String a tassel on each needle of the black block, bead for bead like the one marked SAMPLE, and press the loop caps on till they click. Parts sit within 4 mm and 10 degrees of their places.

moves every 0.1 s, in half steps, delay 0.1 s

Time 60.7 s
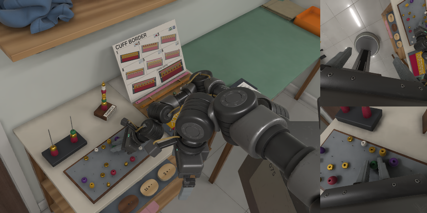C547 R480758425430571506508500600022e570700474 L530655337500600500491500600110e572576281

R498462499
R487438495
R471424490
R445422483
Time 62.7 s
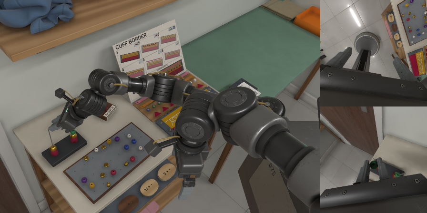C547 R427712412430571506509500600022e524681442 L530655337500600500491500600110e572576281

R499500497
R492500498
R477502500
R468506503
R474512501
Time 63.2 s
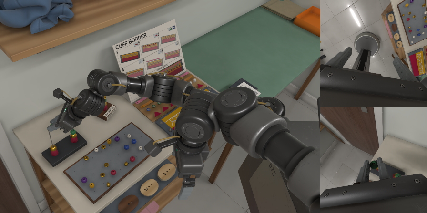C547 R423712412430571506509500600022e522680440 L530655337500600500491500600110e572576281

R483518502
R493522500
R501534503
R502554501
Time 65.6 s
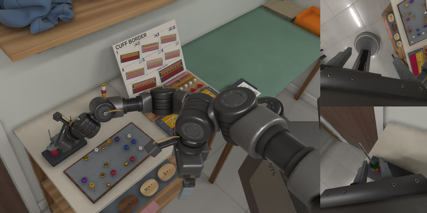C547 R420742413429571507509500600031e526693438 L530655337500600500491500600110e572576281

hold
hold
R513492498
R528484500
R548476497
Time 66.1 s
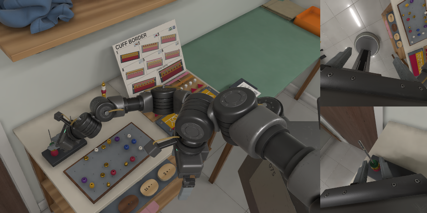C547 R423741412429571507509500600031e528694441 L530655337500600500491500600110e572576281

R562474496500496500497
R569490496500486500500
R570512494499476497500
R570528494499468497500e556518555
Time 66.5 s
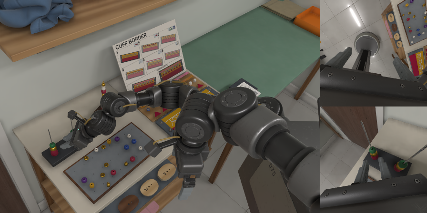C547 R437739411429571500500500600028e536695451 L530655337500600500491500600110e572576281

R568534493500466500500e559516554
R563540495500468500500
R553542496498472499500
R534540497498482499500
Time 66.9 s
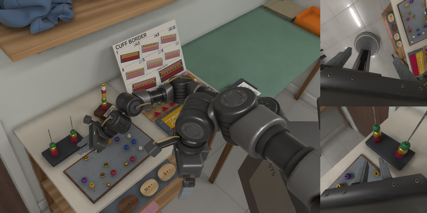C547 R450747410431571484477500597028e548698461 L530655337500600500491500600110e572576281

R514534499
R503522499500498500500
hold
hold
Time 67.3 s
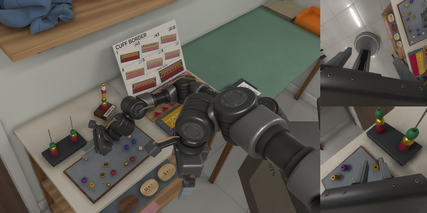C547 R452752410432571482474500597028e550699462 L530655337500600500491500600110e572576281

R502498501
R502502501
R500516500
R500530500
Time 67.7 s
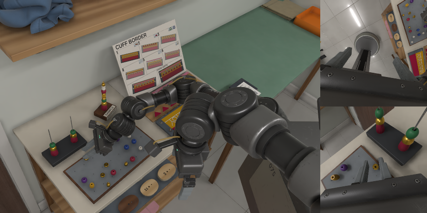C547 R452753410432571482474500597028e550700462 L530655337500600500491500600110e572576281

R500532500
R500526500
R502516501
hold
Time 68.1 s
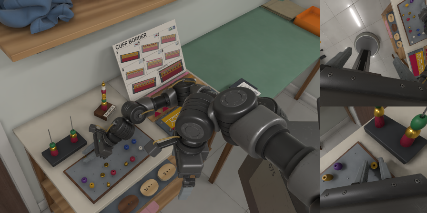C547 R452759410432571482474500597028e551702461 L530655337500600500491500600110e572576281

hold
R500498500500500500487
R498500499
hold
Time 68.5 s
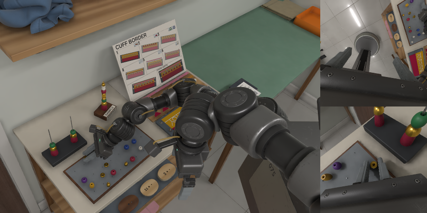C547 R452759411432571482474500597018e551702461 L530655337500600500491500600110e572576281

R501500498500500500494
hold
hold
hold
R500486500
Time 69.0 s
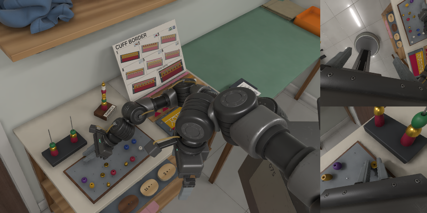C547 R452759410432571482474500597018e551702461 L530655337500600500491500600110e572576281

R500468500
R498442503
R497426512
R495416529500498500500
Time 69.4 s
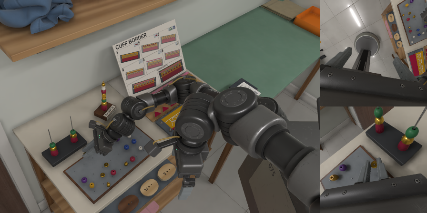C547 R452748412432571482474500597018e550697463 L530655337500600500491500600110e572576281

R492418542500496500500
R489418551
R490420554500496500500
R490422554
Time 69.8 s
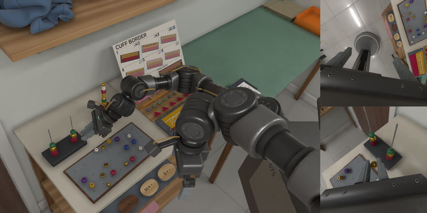C547 R450730422432570480472500596018e550687468 L530655337500600500491500600110e572576281

R486422552500496500500
R480428544
R472440532501498498500
R469462514
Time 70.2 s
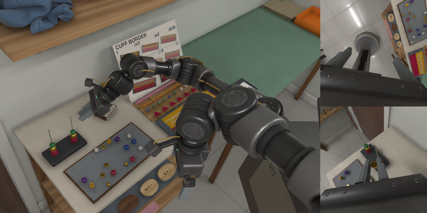C547 R446715432433571478469500595018e548679469 L530655337500600500491500600110e572576281

R469480498
R481494494500500500500
hold
R502500501
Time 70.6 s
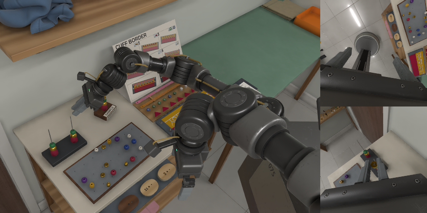C547 R442713431433571478469500595018e544677467 L530655337500600500491500600110e572576281

hold
R498500499
R485502494
R474504490
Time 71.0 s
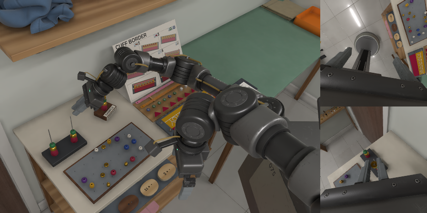C547 R441713431433571478469500595018e543678466 L530655337500600500491500600110e572576281

R475510491
R485518494
R495528497
R500538500
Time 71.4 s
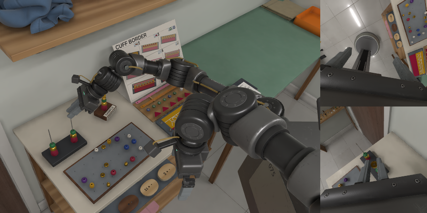C547 R437717430433571478469500595018e541679463 L530655337500600500491500600110e572576281

R502554501
R500568500
R502574501
R502568501
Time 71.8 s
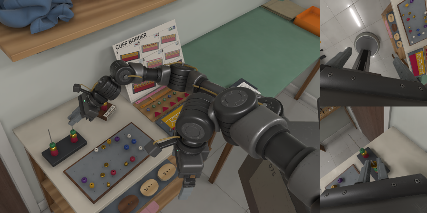C547 R437730430433571478469500595018e542685463 L530655337500600500491500600110e572576281

R502550501
R502530501500500500510
R502514501500500500509
hold
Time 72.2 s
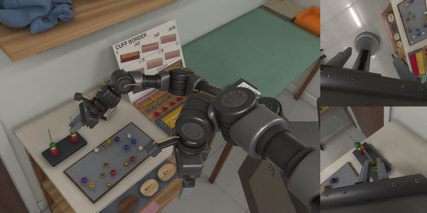C547 R437738430433571478469500595026e543689462 L530655337500600500491500600110e572576281

hold
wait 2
R499498497
hold
R498498496
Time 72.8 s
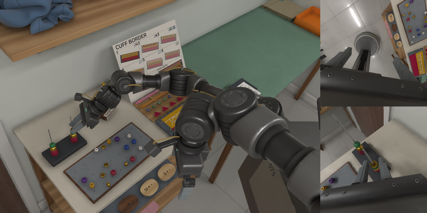C547 R437738430433571478469500595027e543689462 L530655337500600500491500600110e572576281

hold
hold
hold
R516496504
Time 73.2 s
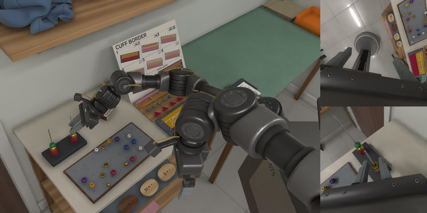C547 R437738430433571478469500595027e543689462 L530655337500600500491500600110e572576281

R535490511
R561482519
R582474526499502502500
R591468529500506500500
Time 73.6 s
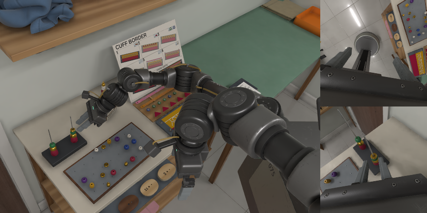C547 R449734433432571479470500595027e553687471 L530655337500600500491500600110e572576281

R594464522500510500500
R588476495500514500500
R579498467500518500500
R554524439499520497500
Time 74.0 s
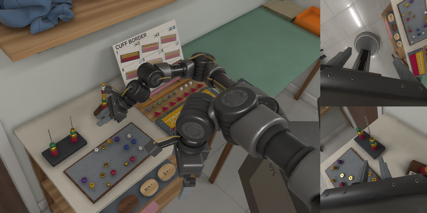C547 R468729433430570486480500598027e566681480 L531655337500600500491500600110e572576281

R529544417499520497500
R512554407500518500500
R511556409500518500500
R513556417500518500500
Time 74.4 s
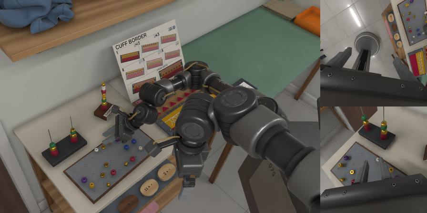C547 R472740415429571496494500600027e557692471 L530655337500600500491500600110e572576281

R511554428500514500500
R508550454500510500500
R503542479
R501524494
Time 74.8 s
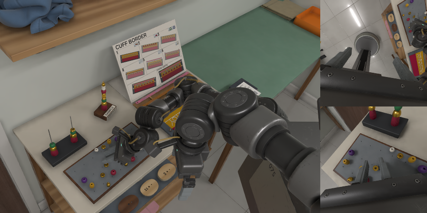C547 R473751404429571501502500600027e552702462 L530655337500600500491500600110e572576281

hold
hold
hold
R499514497
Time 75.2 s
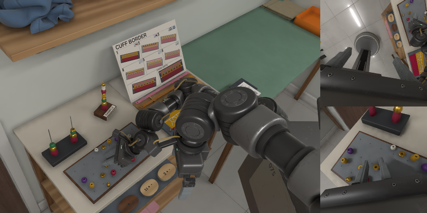C547 R474752404429571501502500600027e553703462 L530655337500600500491500600110e572576281

R498530499
R500534500
R502528501
R500516500
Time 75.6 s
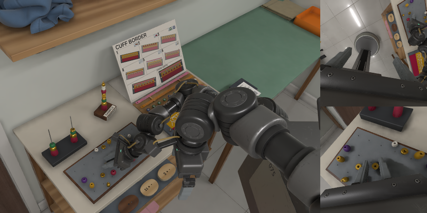C547 R473758404429571501502500600027e555705462 L530655337500600500491500600110e572576281

hold
hold
R503500499500500500487
hold
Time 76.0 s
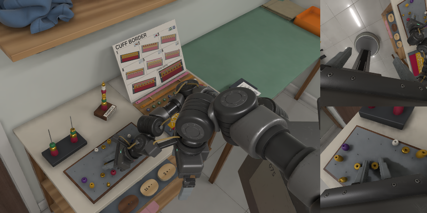C547 R473759404429571501502500600027e556706463 L530655337500600500491500600110e572576281

R502498501
hold
hold
R500500500500500500494
hold
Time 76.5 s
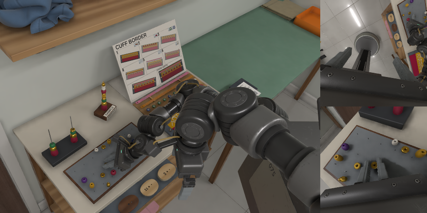C547 R474759404429571501502500600018e556706463 L530655337500600500491500600110e572576281

hold
R500500500
hold
R500500500
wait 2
R500486500
R499466502
R490442501
R477424503
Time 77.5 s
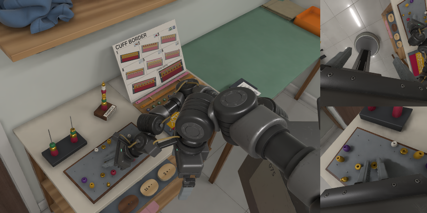C547 R473754405429570501502500600018e553703463 L530655337500600500491500600110e572576281

R455424506501502498500
R435428509501504498500
R422434511501506498500
R421436513
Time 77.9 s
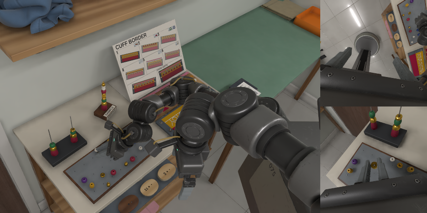C547 R463738406429571502504500600018e542696457 L530655337500600500491500600110e572576281

R423436513500504500500
R423436513499504502500
R423434513500506500500
R424436512
